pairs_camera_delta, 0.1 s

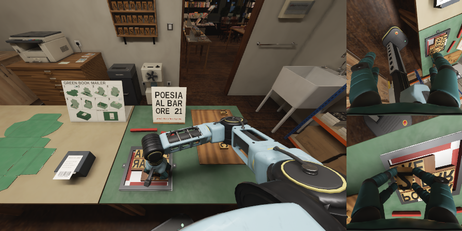R -68 261 534, 0 72 70, -97 -18 18, 29, tips 19 -21 131, 19 24 131, -19 23 131, -19 -22 131. L -473 280 149, 35 54 76, 28 -84 47, 112, tips 19 66 131, 19 -66 131, -19 -66 131, -19 66 131. Base. Camera 654, 0 -72 -70

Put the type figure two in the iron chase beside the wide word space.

R: position x=+0 y=+0 z=+0 grip=-15 thumb thumb_x=+0 thumb_y=+10 thumb_z=-3 index index_x=+0 index_y=-16 index_z=-5 middle middle_x=+0 middle_y=-15 middle_z=-4 ring ring_x=+0 ring_y=+14 ring_z=-5 | L: position x=+0 y=+0 z=+0 rotation rx=-0.1 ry=+0.0 rz=+0.0 | base forward=+2 left=-1 turn_left=+0.5
